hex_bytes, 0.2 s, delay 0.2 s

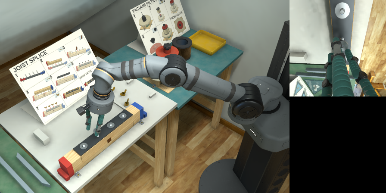R -213 979 847, -24 97 1, 97 24 -4, 35. Base. Camera 1107, -1 69 73, 100 1 0

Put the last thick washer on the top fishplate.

80180E846800800800CB9800800800
